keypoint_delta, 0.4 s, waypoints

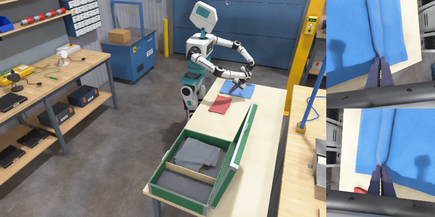R 641 1289 2133, -40 84 37, 75 53 -39, 4. L 752 1291 2345, -53 84 12, -75 -53 39, 4. Base. Camera 1319, -2 57 82, 100 4 0

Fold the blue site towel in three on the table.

R513489495485494507540522478 L512488494487496507542524479 B500500500
